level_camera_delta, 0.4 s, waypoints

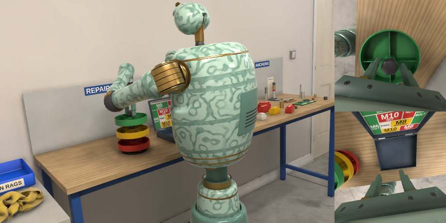R 22 290 1727, 0 100 0, 77 0 64, 48. L -214 329 1575, 0 100 0, -60 0 80, 57. Base. Camera 532, -2 21 98, 100 8 0

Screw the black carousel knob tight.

R500500500500500501500 L501478500 B500500500
